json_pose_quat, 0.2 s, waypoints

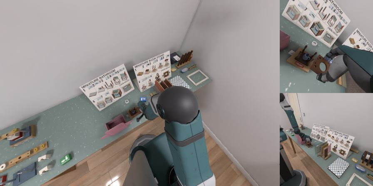R 104 444 117, 0 0 -100, 13 99 0, 55, tips 15 11 124, 23 80 125, 6 81 125. Base. Head 61 62. Camera -29 229 900, 22 40 -89, 87 -49 0
{"arm": {"position": [0.104, 0.444, 0.117], "rotation": [0.000, 0.066, 0.998, 0.002], "gripper": 0.055, "thumb": [0.015, 0.011, 0.124], "index": [0.023, 0.080, 0.125], "middle": [0.006, 0.081, 0.125]}, "base": [0.000, 0.000, 0.000], "head": [1.064, 1.090]}

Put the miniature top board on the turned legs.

{"arm": {"position": [0.094, 0.449, 0.118], "rotation": [0.000, 0.053, 0.999, 0.002], "gripper": 0.040, "thumb": [0.016, 0.027, 0.123], "index": [0.023, 0.073, 0.125], "middle": [0.006, 0.073, 0.123]}}
